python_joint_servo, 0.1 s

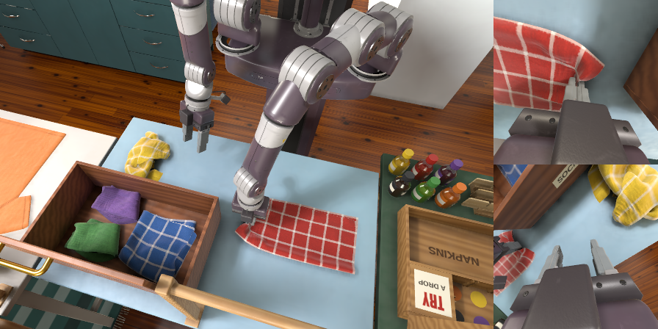R joints 12 4 59 119 0 -21 18, 325 -248 941, 33 -7 -94, -48 -87 -10, 56. L joints -30 72 7 75 -5 26 34, 463 -33 813, 1 4 -100, 0 -100 -4, 4. Torso joints 799. Base. Camera 810 39 1657, -53 -14 -84, -27 96 1
right.servo_j([0.217, 0.062, 1.030, 2.075, 0.002, -0.374, 0.307])
right.gripper.move(0.056)
left.servo_j([-0.519, 1.256, 0.130, 1.313, -0.080, 0.453, 0.594])
left.gripper.move(0.004)
torso.move(0.799)
base.move(0.000, 0.000, 0.000)

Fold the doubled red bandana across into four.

right.servo_j([0.216, 0.062, 1.028, 2.075, 0.003, -0.371, 0.308])
left.servo_j([-0.517, 1.249, 0.132, 1.319, -0.084, 0.452, 0.595])
left.gripper.move(0.005)
